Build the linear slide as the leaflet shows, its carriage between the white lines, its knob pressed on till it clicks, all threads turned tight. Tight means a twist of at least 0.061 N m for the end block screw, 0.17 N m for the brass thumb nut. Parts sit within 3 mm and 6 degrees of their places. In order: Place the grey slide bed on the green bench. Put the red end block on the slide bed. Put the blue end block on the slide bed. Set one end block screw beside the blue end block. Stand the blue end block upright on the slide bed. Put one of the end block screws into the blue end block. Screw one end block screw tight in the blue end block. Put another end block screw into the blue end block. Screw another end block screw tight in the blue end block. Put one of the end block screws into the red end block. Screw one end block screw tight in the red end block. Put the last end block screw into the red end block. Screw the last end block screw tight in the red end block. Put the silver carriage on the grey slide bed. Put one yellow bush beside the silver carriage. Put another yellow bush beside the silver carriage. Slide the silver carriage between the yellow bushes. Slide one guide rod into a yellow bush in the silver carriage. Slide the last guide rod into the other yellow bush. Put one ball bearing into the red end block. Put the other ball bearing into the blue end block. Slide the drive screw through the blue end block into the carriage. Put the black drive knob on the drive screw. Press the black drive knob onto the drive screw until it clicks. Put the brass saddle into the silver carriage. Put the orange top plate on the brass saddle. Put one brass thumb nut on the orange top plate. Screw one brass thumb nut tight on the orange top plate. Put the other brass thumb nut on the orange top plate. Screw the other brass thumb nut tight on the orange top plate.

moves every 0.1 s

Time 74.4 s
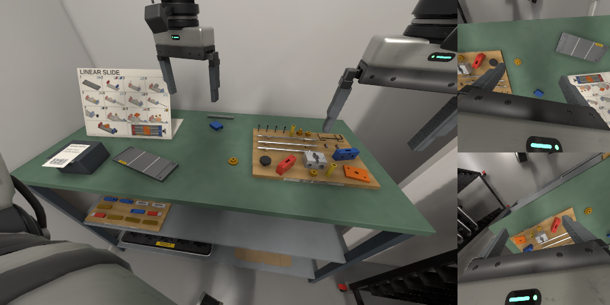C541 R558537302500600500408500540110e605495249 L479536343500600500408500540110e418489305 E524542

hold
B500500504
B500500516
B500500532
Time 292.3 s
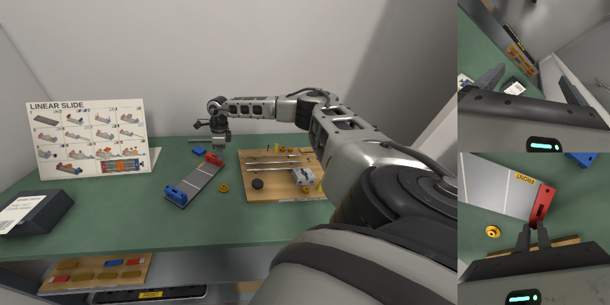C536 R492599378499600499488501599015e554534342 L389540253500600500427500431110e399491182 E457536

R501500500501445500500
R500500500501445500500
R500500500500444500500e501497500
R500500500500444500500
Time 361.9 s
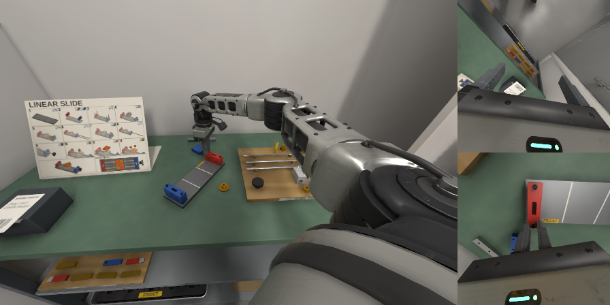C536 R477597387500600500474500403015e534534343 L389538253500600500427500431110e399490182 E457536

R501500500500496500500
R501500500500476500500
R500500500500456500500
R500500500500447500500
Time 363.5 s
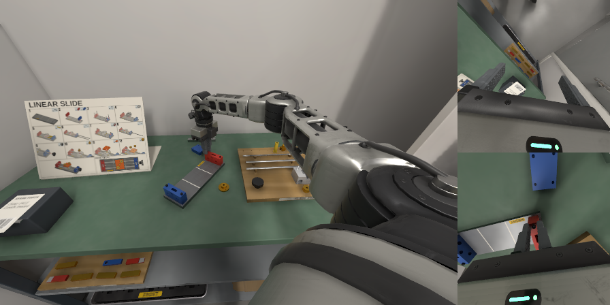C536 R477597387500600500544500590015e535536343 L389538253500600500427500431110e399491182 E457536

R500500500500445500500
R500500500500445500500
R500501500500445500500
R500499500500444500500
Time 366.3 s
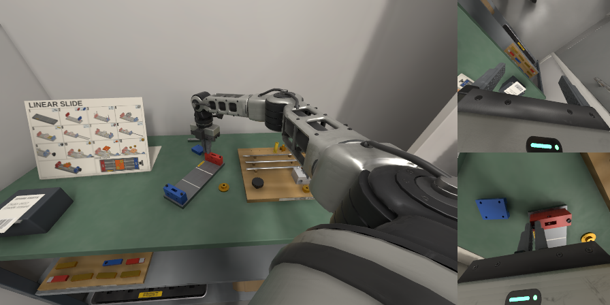C536 R477597387500600501583500444007e535535343 L389538253500600500427500431110e399490182 E457536

R500499499499555500500
R499499499499555500500
R499499499500555500500
R499499500500555500500
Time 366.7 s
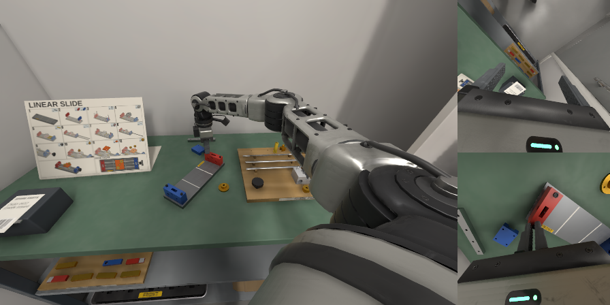C536 R477597387500600500514500401007e534535343 L389538253500600500427500431110e399490182 E457536

R499499500500552500500
R499499500500532500500
R499499500500511501500
hold
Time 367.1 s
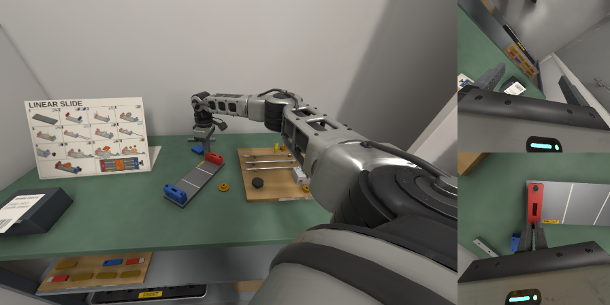C536 R477597387500600500475500403007e534535343 L389538253500600500427500431110e399490182 E457536

hold
R499499500500500500510
R499499500500500500508
hold
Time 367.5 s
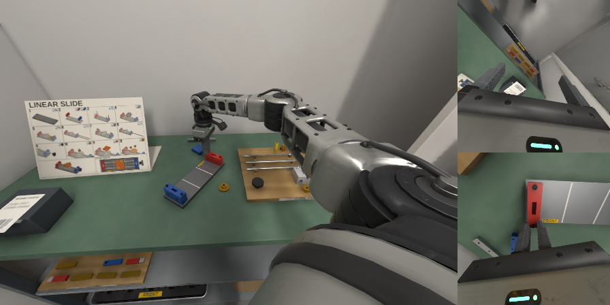C536 R477597387500600500475500403015e534535343 L389538253500600500427500431110e399490182 E457536

hold
R501501500500496500500
R501501500500477500500
R500500500500456500500
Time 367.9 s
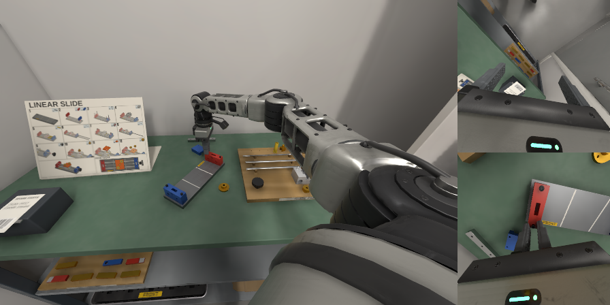C536 R477597386500600500498500400015e534535343 L389538253500600500427500431110e399490182 E457536

R500500500500446500500
R500500500500445500500
R500500500500445500500
R500500500500445500500
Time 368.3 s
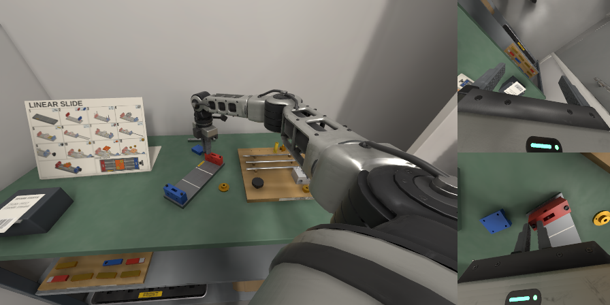C536 R477597387500600500573500431015e534536343 L389538253500600500427500431110e399490182 E457536

R500500500500445500500
R500500500500445501500e502496500
R500500500500444501500
R500499501501445500500
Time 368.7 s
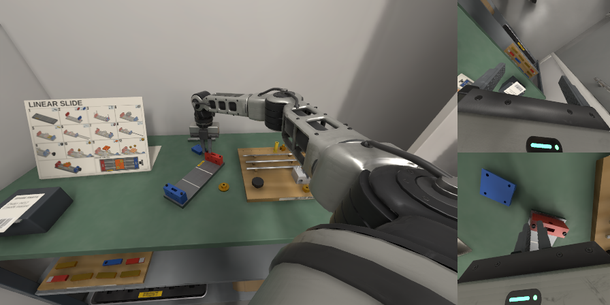C536 R477597387500600500600500508015e534535343 L389538253500600500427500431110e399490182 E457536

R500500500501445500500
R500500500500445500500
R500500500500445500500
R500500500500445500500
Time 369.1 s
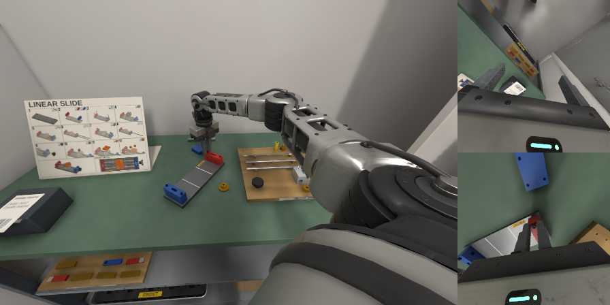C536 R477597386500600500561500579015e534535343 L389538253500600500427500431110e399490182 E457536

R500500500500445500500
R500500500500445500500
R500500500500444500500
R500500500500444500500
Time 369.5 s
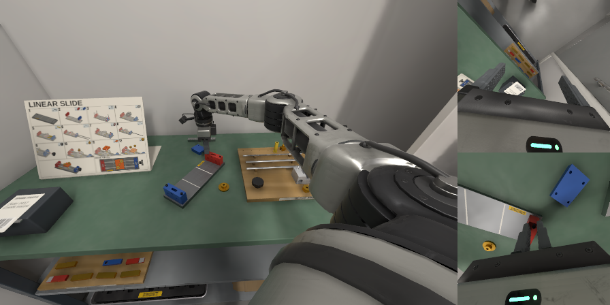C536 R477597387500600500482500598015e534536343 L389538253500600500427500431110e399490182 E457536

R500500500500445500500
R500501500500445500500
R500500500500445500500
R500500500500449500485
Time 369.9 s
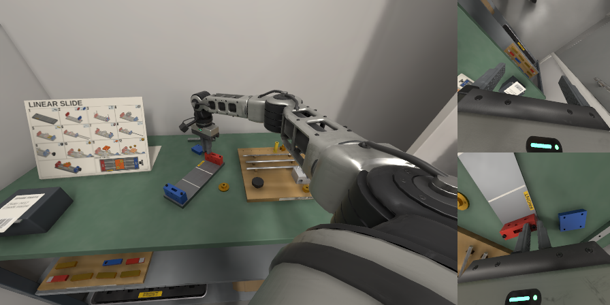C536 R477597387500600500416500554015e534536343 L389538253500600500427500431110e399490182 E457536

R500500500500468500500
R500500500500488500500
hold
R500500500500504500500
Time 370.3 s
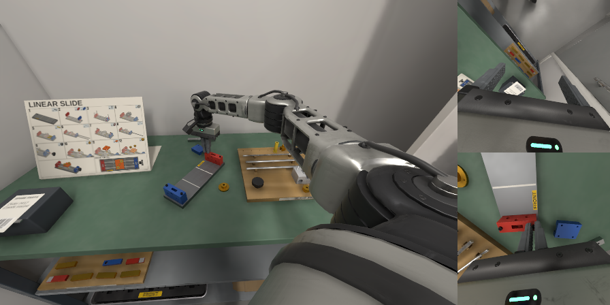C536 R477597387500600500407500537006e534536343 L389538253500600500427500431110e399490182 E457536

R500500500500524500500e500496500
R500500500500544500500
R500500500500553500500
R500500500500555500500
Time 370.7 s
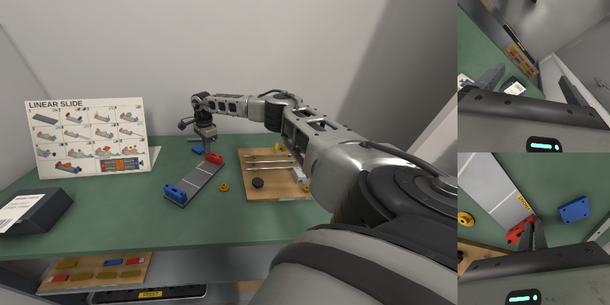C536 R477597387500600500448500585006e534536343 L389538253500600500427500431110e399490182 E457536

R500500500500556500500
R500500500500555500500
R500500500500555500500
R500500500500555500500
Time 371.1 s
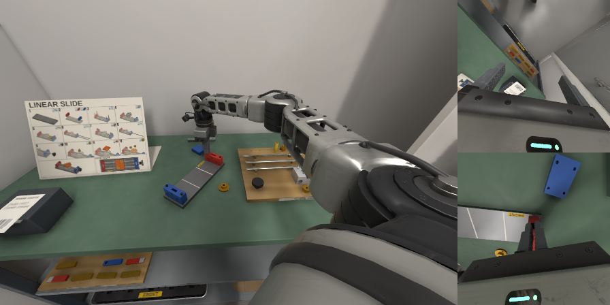C536 R477597387500600500529500596006e534536343 L389538253500600500427500431110e399490182 E457536

R500500500500555500500
R500500500500555500500
R500500500500555500500
R500500499500556500500e501497500
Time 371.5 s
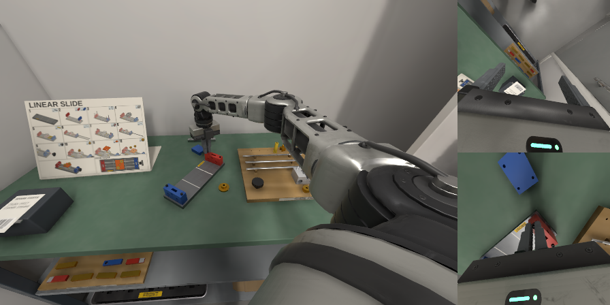C536 R477597387500600500590500543006e534536343 L389538253500600500427500431110e399490182 E457536

R500500499500556500500
R500500499499555500500
R500500499499555500500
R500500499500555500500
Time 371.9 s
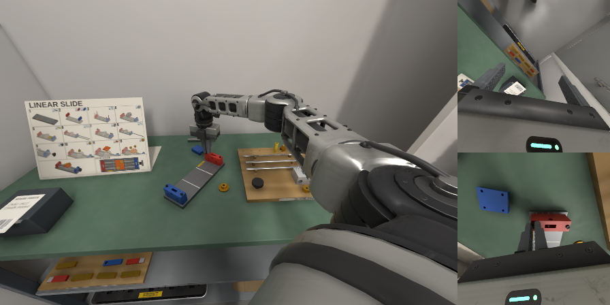C536 R477597387500600500592500462006e534536343 L389538253500600500427500431110e399490182 E457536

R500500499500555500500
R500500499499555500500
R499500499499555500500
R499500500500556500500
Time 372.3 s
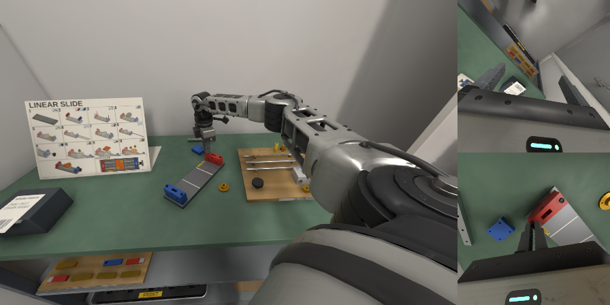C536 R477597387500600500535500406007e534536343 L389538253500600500427500431110e399491182 E457536

R500500500500556500500e501495500
R500500500500552500500
R500500500500532500500
R500500500500511500500
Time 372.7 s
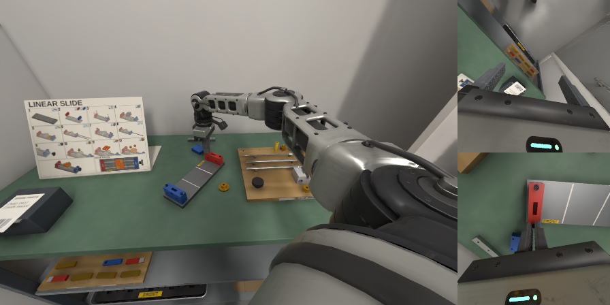C536 R477597387500600500475500403007e534534343 L389538253500600500427500431110e399490182 E457536

R500500500500502500500
hold
R500500500500500500510
R500500500500500500508
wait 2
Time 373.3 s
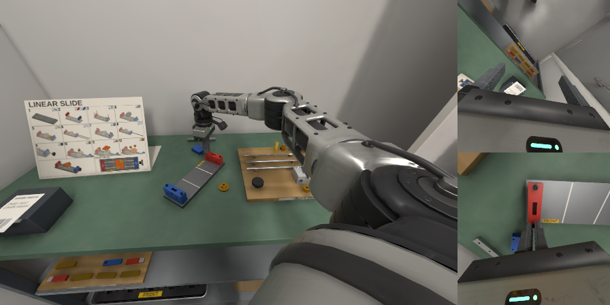C536 R477597387500600500474500403007e534534343 L389538253500600500427500431110e399490182 E457536

hold
hold
R500500500500496500500
R500500500500475500500
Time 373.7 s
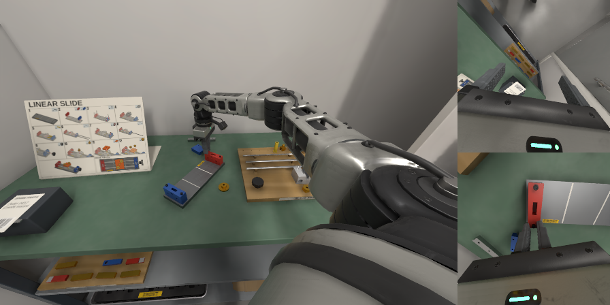C536 R477597387500600500477500403015e534534343 L389538253500600500427500431110e399490182 E457536

R500500500500453500500
R500500500500443500500
R501500500500442500500
R500500500500442500500
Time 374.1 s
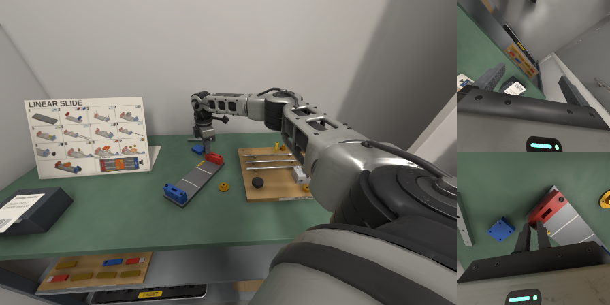C536 R477597387500600500552500415015e534535343 L389538253500600500427500431110e399490182 E457536

R500500499500441500500
R500500499500441500500
R500500500500441500500
R500500500500441500500
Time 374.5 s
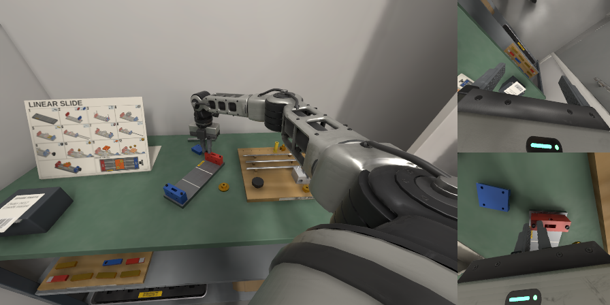C536 R477597386500600500599500487015e534535343 L389538253500600500427500431110e399490182 E457536

R500500500500446500485
R500500500500466500500
hold
R499500500500498500500
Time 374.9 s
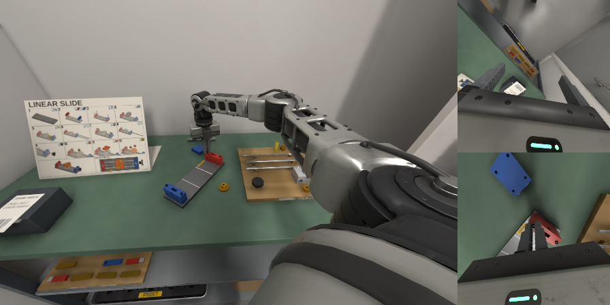C536 R477597386500600500593500538007e534535343 L389538253500600500427500431110e399490182 E457536

R499500500500504500500
R499500500500524500500
R499500500500546500500
R500500500500557500500
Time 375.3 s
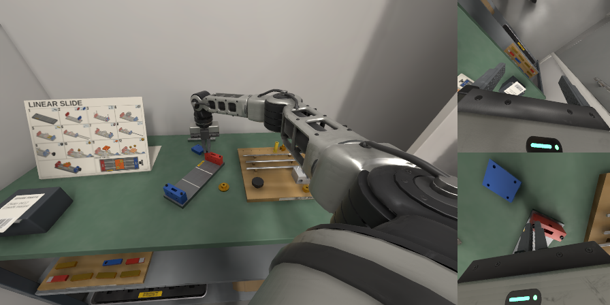C536 R477597387500600500600500503006e534535343 L389538253500600500427500431110e399490182 E457536

R500500499500559500500e501496500
R500500500500559500500
R500500500500559500500
R500500500500559500500
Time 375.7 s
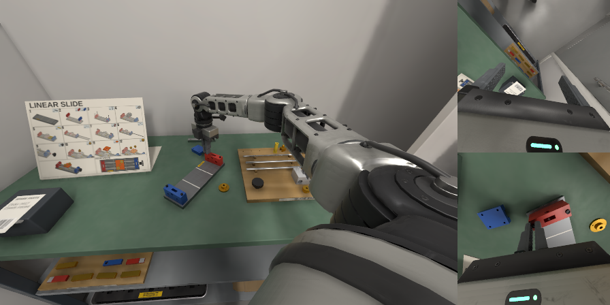C536 R477598386500600500566500425007e534535343 L389539253500600500427500431110e399491182 E457536

R501500500500559500500
R501500500500559500500
R501500500499555500500
R500500499499535500500
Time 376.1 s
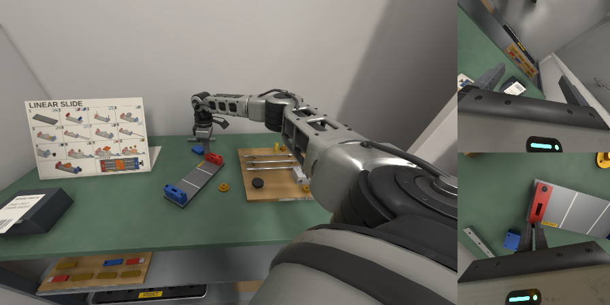C536 R477597387500600500495500400007e534535343 L389538253500600500427500431110e399491182 E457536

hold
hold
R500500499500500500500
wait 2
R500500499500499500510
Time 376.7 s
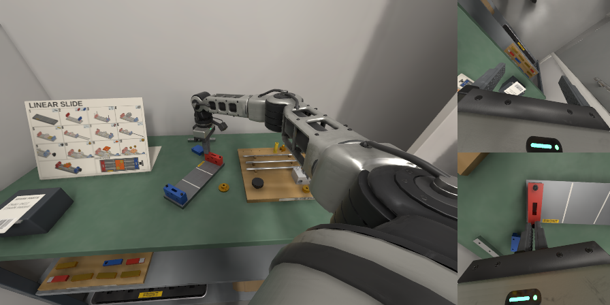C536 R477598387500600500474500403007e535535343 L389538253500600500427500431110e399491182 E457536

R500500499500499500508
hold
hold
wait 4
R500501500
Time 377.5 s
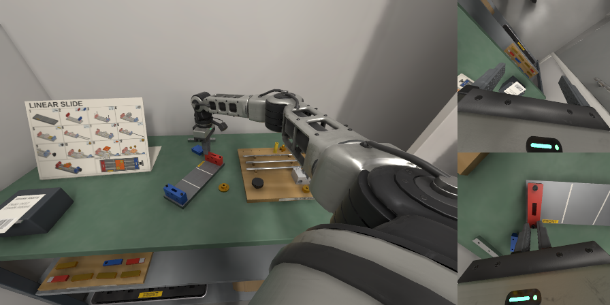C536 R477598386500600500475500403015e535535343 L389538253500600500427500431110e399491182 E457536

hold
hold
hold
R500496500
R502491500500499500540
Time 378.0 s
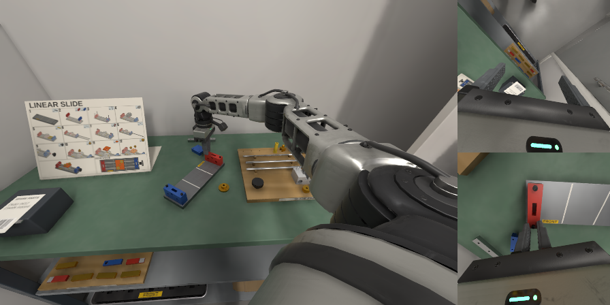C536 R477597386500600500475500403015e535535343 L389538253500600500427500431110e399491182 E457536

R515486495500491500540
R530484490500481500540
R542486486500475500531
R547490484499473500500
